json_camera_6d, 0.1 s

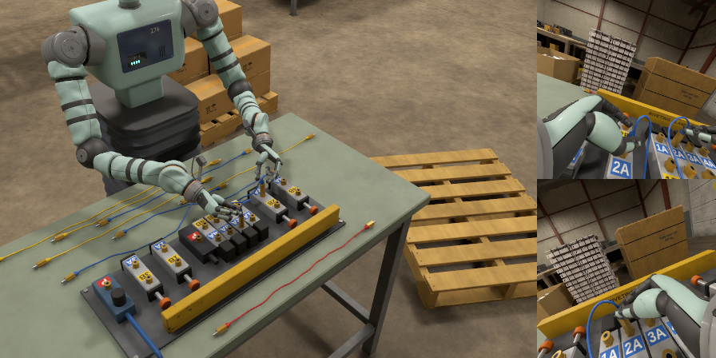R -82 87 1369, 90 24 37, 15 62 -77, 0, tips 14 35 106, 15 47 106, 5 37 58. L -15 -1 1476, -37 85 -38, -92 -26 30, 11, tips 12 -23 105, 13 -56 105, 6 -37 61. Base. Camera 1036, 2 -78 -63
{"right": {"position": [-0.082, 0.087, 1.369], "rotation": [0.418, -0.749, -0.514, 0.154, 0.616, -0.772], "gripper": 0.000, "thumb": [0.014, 0.035, 0.106], "index": [0.015, 0.047, 0.106], "middle": [0.005, 0.037, 0.058]}, "left": {"position": [-0.015, -0.001, 1.476], "rotation": [-0.151, -0.461, -0.875, -0.918, -0.262, 0.297], "gripper": 0.011, "thumb": [0.012, -0.023, 0.105], "index": [0.013, -0.056, 0.105], "middle": [0.006, -0.037, 0.061]}, "base": [0.000, 0.000, 0.000]}

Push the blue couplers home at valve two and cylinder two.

{"right": {"position": [-0.081, 0.098, 1.376], "rotation": [0.433, -0.739, -0.516, 0.151, 0.624, -0.767], "gripper": 0.001, "thumb": [0.013, 0.046, 0.102], "index": [0.016, 0.033, 0.101], "middle": [0.006, 0.037, 0.058]}, "left": {"position": [-0.017, -0.001, 1.474], "rotation": [-0.150, -0.459, -0.876, -0.918, -0.264, 0.296], "gripper": 0.010, "thumb": [0.013, -0.024, 0.104], "index": [0.012, -0.055, 0.105], "middle": [0.006, -0.037, 0.061]}, "base": [0.000, 0.000, 0.000]}
